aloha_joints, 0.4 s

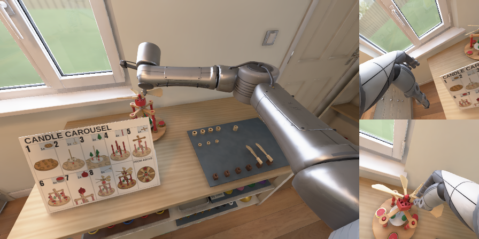R joints 88 31 -73 89 53 -75 94, 758 57 1045, 6 22 -97, 99 -14 3, 0, tips 17 40 134, 17 59 136, 7 49 68, -11 47 60. L joints 63 123 -38 130 100 -71 51, 455 482 1227, 0 -1 -100, -97 -26 0, 104, tips 9 10 133, 25 -112 135, 6 -113 135, -11 -113 131. Torso joints 681. Base. Camera 138 -11 1387, 74 -12 -66, -16 -99 0
[1.097, 2.145, -0.656, 2.262, 1.737, -1.241, 0.898, 1.00, 0.009, 0.010, 0.133, 0.025, -0.112, 0.135, 0.006, -0.113, 0.135, -0.011, -0.113, 0.131, 1.532, 0.533, -1.282, 1.559, 0.926, -1.310, 1.640, 0.00, 0.017, 0.040, 0.134, 0.017, 0.059, 0.136, 0.007, 0.049, 0.068, -0.011, 0.047, 0.060, 0.681, 0.000, 0.000, 0.000]

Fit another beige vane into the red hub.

[1.097, 2.145, -0.655, 2.263, 1.737, -1.242, 0.899, 1.00, 0.009, 0.010, 0.133, 0.025, -0.112, 0.135, 0.006, -0.113, 0.135, -0.011, -0.113, 0.131, 1.528, 0.504, -1.286, 1.511, 0.952, -1.315, 1.623, 0.00, 0.016, 0.053, 0.129, 0.019, 0.046, 0.131, 0.007, 0.048, 0.068, -0.011, 0.046, 0.061, 0.681, 0.000, 0.000, 0.000]
